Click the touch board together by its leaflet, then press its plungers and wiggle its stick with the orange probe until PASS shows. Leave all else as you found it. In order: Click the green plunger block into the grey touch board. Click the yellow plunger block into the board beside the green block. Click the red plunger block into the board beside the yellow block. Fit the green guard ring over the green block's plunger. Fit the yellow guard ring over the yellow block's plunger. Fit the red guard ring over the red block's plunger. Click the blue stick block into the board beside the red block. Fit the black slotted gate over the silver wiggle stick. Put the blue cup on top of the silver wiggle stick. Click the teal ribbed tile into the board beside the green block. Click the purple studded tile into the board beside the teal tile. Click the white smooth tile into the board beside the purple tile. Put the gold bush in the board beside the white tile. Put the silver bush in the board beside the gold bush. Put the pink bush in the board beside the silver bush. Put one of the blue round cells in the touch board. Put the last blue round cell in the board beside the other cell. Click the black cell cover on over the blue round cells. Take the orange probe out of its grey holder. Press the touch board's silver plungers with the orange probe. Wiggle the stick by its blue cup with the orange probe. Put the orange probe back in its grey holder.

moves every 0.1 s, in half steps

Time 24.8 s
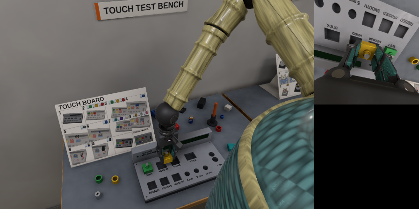C536 R503671392501600500406501466039e567520429

R469538497
R486528500
R497516500
hold
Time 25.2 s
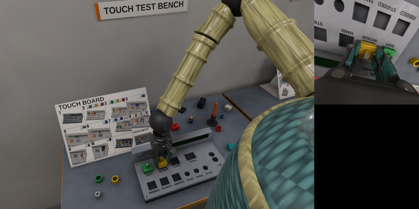C536 R499678392500600500406500467039e561524429

R499500501
hold
hold
hold
R499502499
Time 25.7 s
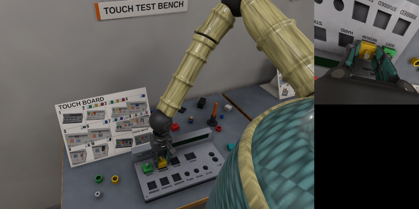C536 R499678392500600500406500467039e561525429

R499506499
R500512500
R500516500
R500516500
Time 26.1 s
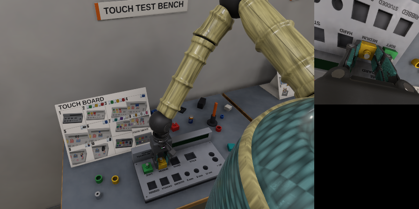C536 R499680392500600500406500467039e559526430

R499516499
R497514500499500501500e501516507
R499510499e504514507
R499510499
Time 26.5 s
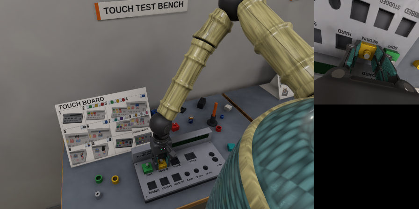C536 R499682392500600500406500467039e559528431

R497510500
hold
hold
R497504500
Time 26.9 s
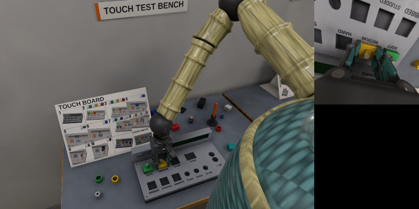C536 R499682392500600500406500467039e559528431

R497498500
R497496500
hold
hold
R497496500500500500516
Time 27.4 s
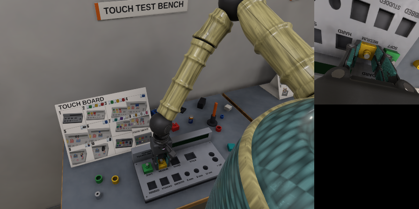C536 R499682392500600500406500467039e559528430

hold
hold
hold
R500484500
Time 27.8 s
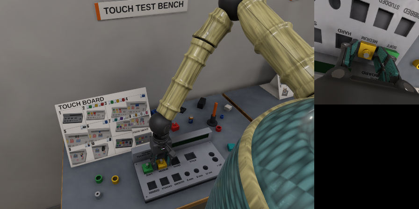C536 R499681392500600500406500467055e559528430

R500458500
R503430506e543452492
R507410516500498500500e565446492
R514414537500496500500e582452498
